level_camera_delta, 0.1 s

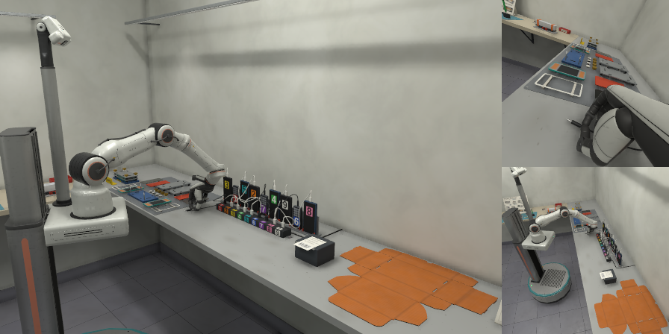R -325 760 2104, -24 96 -14, -49 0 87, 0, tips 25 55 154, 27 74 156, 9 62 96, -14 58 85, -31 57 77. Base. Camera 1538, 0 24 97, 100 1 0

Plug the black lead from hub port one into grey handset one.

R500491500t500503498i500496498m500500496r500501497l500501497 B500500500
